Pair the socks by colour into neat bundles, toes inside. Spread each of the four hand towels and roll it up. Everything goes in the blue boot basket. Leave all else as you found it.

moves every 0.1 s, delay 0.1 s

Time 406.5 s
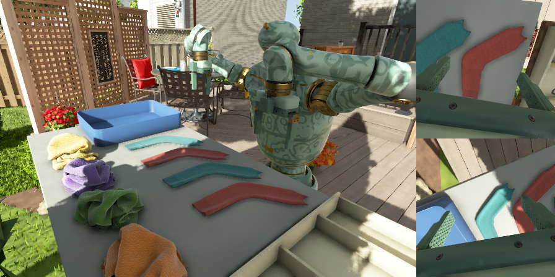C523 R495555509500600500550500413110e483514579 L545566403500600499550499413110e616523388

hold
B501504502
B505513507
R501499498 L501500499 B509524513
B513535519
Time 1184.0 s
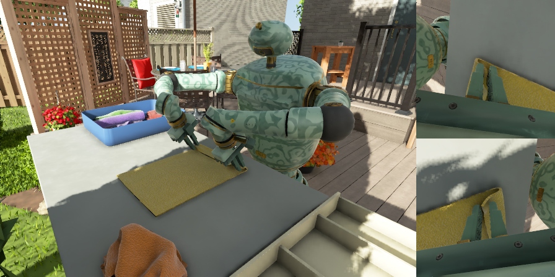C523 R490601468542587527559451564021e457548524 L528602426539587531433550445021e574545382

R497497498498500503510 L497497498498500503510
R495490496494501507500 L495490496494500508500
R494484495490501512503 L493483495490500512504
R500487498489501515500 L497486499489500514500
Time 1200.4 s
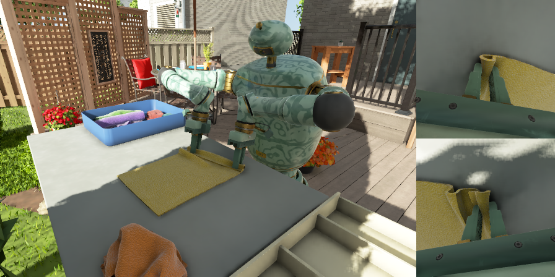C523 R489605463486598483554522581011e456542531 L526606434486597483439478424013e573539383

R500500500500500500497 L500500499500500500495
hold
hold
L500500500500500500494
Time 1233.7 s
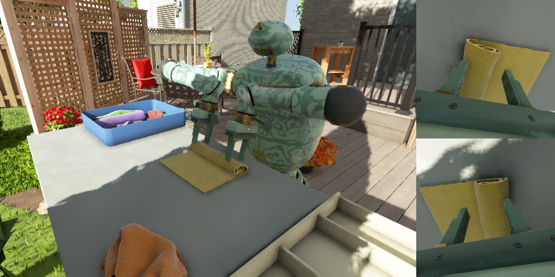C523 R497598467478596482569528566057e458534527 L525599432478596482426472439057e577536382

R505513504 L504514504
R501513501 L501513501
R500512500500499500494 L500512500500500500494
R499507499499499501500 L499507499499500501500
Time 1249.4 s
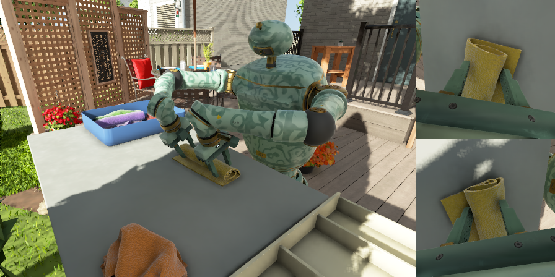C523 R483601454536588529564454561045e464542510 L512601420530592524429539441052e566550386

R495498495 L493498494
R495498495 L494497494
R494498495499500502500 L494498494499500501500
R494499495498500504505 L494499494498500503505
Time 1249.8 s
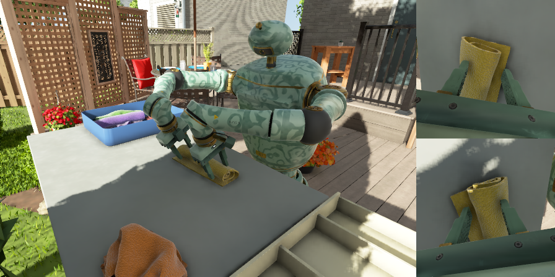C523 R481600452535589529564455562048e465542508 L508600417530592524429538441055e564549387

R494499494497499504500 L494499495497500504500
R494498494496499505500 L494498495496500504494
R496495497493500509500 L496494497494500507500
R498490499490501512495 L499489499492500511495
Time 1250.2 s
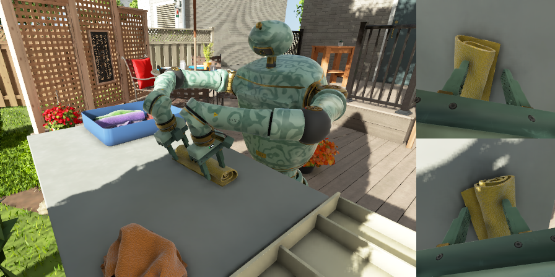C523 R478600449527594523568465565053e464540509 L506600415523596518426529439054e565549386

R499486499489500513500 L501487500491500512500
R499487499489500513500 L502487501491500511500
R502490502490500513500 L504490503491500511500
R506492505490500512503 L506492505490500512500
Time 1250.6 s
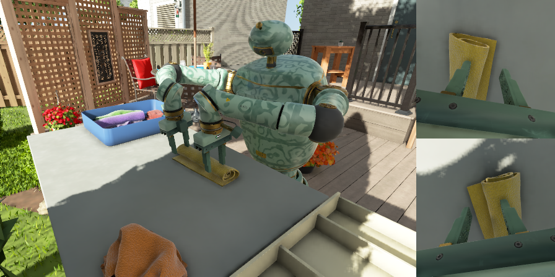C523 R478595449507600507572490568048e461535517 L506594415505600504423507437049e571546383

R509493505490500511500 L508493506490500512500
R509493505491500511500 L509494506491500511504
R508493506491500512500 L508494506491500511500
R507493506491500511500 L508493506491500511500
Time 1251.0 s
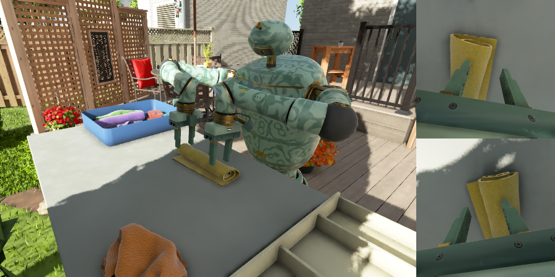C523 R481592452489599492572514568051e460532523 L510592418487599490424483437053e577545381

R505495504495500506500 L505495504495500507500
hold
hold
hold
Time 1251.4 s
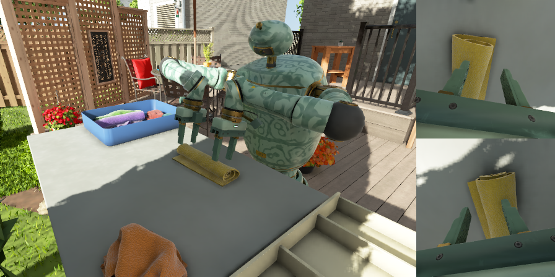C523 R482591453484598487571520567051e459531524 L511591419480597485425475438053e578544380

hold
hold
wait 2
R505506504498499503508 L505508506499500500509
R510514507497499505515 L509516511498499501519e498511500
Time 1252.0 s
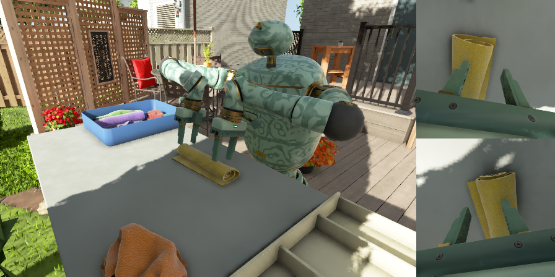C523 R483591453483598487571521567051e459532524 L511591419480597485425475438053e578545380

R512516509496500505500 L511519512
R511516509496500505500e499503500 L510518511499500501500
R506514505 L506516507499500501500
R502513502 L503515503
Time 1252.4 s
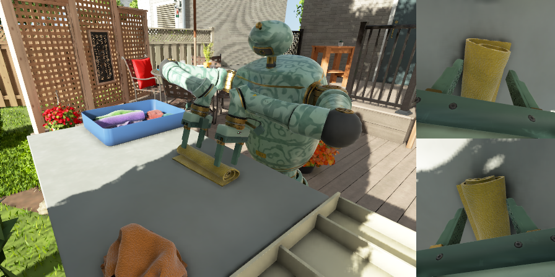C523 R487598456476595481568530566066e459534524 L515599424479596483426473438072e577550380

R501513501 L501513501
R501512500500500500492 L500512500500500500492
R499507499499500501500 L499507499499500501500
R498502499499500502489 L498502498498500502483
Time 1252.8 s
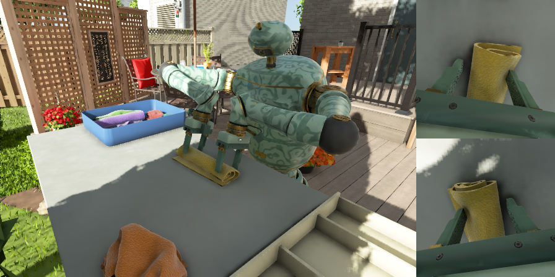C523 R487604456476595481569531566058e458537523 L515605424479596482426472438064e577553380

R498501499499500502500 L498500498498500502500
R497500498498500502490 L497500497498500502490
R497500498498500502490 L497500497498500502490
R497500499499500502494 L497500498499500502492
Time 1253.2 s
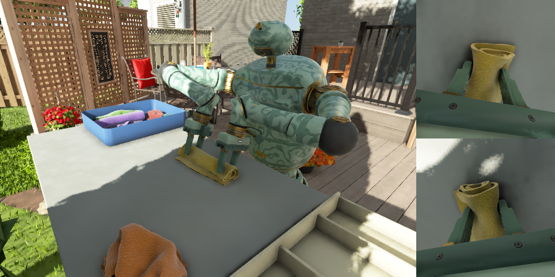C523 R486604455473594478567535565041e458537523 L514605423475595479427468439045e577554380

R497499498499500502500 L497500497499500502500
R498499498499500502493 L498500497499500501492
R498499499 L498499497499500501500
R497499499499500501492 L498499498499500501492
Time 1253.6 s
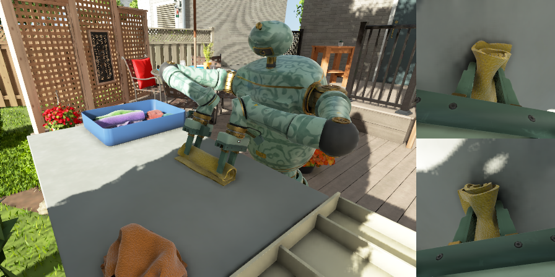C523 R485603454470593477566538565031e459536523 L513604422473594478428465440031e578554380

R497499498499500501500 L497499497499500501500
R497499499499500501500 L497500497499500501500
L499500498
R499500500500500501500
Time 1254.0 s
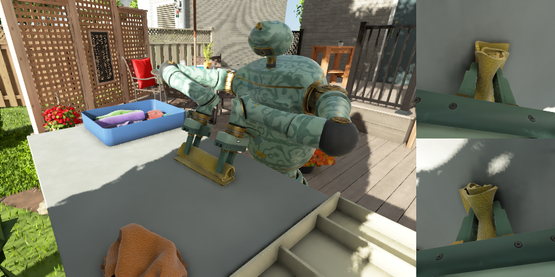C523 R484603454469592475566539564024e458536523 L512604421471593477429463441025e578554380

L500500499500500500496
R500500500500500500493 L500500499500500500492
R499500500
L499500499
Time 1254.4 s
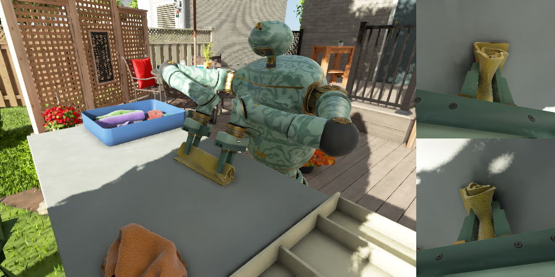C523 R484603454469592475566539564020e458536523 L512604421471593477429463441021e578554380

hold
hold
R500500500500500501490 L500501499499500500490
R499500500
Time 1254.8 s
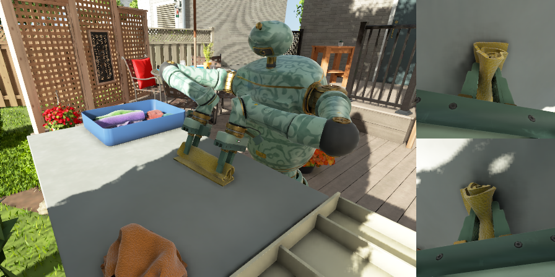C523 R484603454469592475566539564017e459536523 L512603421471593477429463441018e578554380

R499501500500500500495
hold
L499501499
L499501499500499500504
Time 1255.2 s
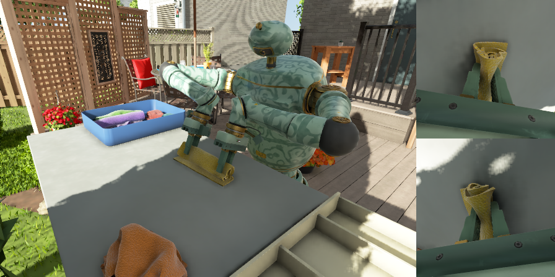C523 R484603454469592475565540564018e458536523 L512603421471593476429462441018e577554380

hold
hold
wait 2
R501499501504501496492 L502501501504500495492
R503498502507501491500 L504500502508501491500
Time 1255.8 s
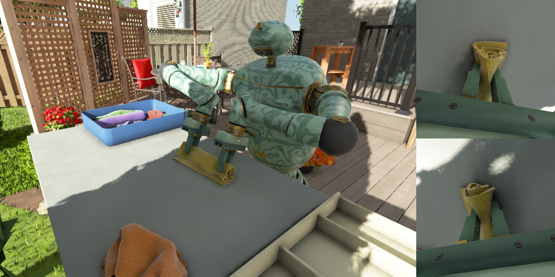C523 R484602454470592476566539565018e459536523 L512603421472593477429463440018e577553380

R504498503508501489500 L504499503509501490500
R504497504508500489500 L505498504509500490500
R504496504509500489500 L505497503509500489500
R503496503509500489500 L504496502509500489500
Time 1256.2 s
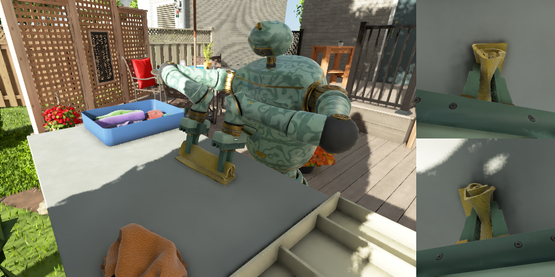C523 R485601455484598488571520568017e458537523 L513602422485598489424482437017e577551380

R503495502509500489500 L503495502509500489500
R503495502508500489500 L503495503508500489500
R504495503508500490500 L503494503508500489500
R503495503509500490500 L503494502508500490500
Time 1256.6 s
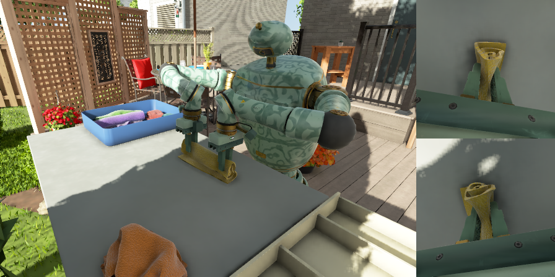C523 R487599456501600500572499569017e459537522 L514600423502600502423502436017e574549381

R500496501510501489500 L501496500509500489500
R498498499510501487500 L499498499510500488500
R497499498510500487500 L498498498510500488500
R497499498510500488500 L498498498510500488500
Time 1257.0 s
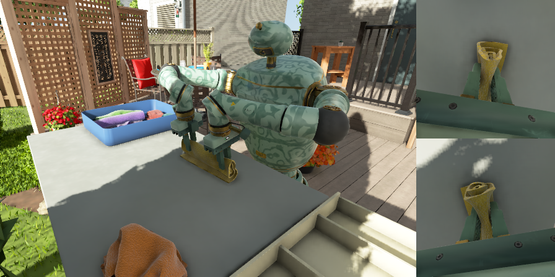C523 R486598456518597514571477567017e460538517 L514599423519597515425524438017e570548383

R497500497507500492500 L498500497507500492500
R496503497504500496500 L497503497503500496500
R496503497502500498500 L497503497501500497500
R495503497502500498500 L497503498501500497500
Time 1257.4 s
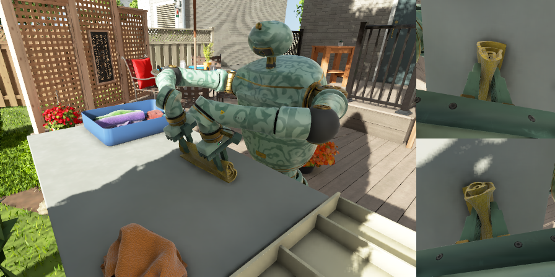C523 R485599454528593523567463564016e462540513 L513600421529593524428537441017e567548385

R495504497502500497500 L497504498502500498500
R495503496502500498511 L497504496502500498511
R495502496500500500500 L496502496500500500500
R494501496498500502518 L495502496498500502529
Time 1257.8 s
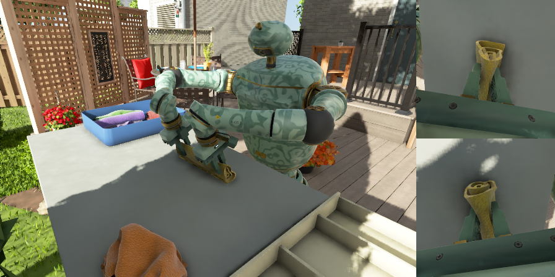C523 R482600452531592525566460563028e464541510 L511601420531591526430540442028e565549386

R494501496498500503500 L494501495497500503500
R494501495498500503505 L494501495498500503505
R494500494 L494500495
R493498494500500500505 L493499495500500500505
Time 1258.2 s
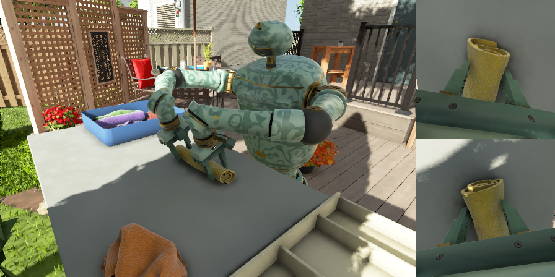C523 R479601450528593523568464565051e464540509 L508602418528593523428536441051e564550387

R493498495 L492498494500500499500
R493497495 L493497494
R494493495497500504500 L495493496497500504500
R496490496493500508503 L496489497494500508503
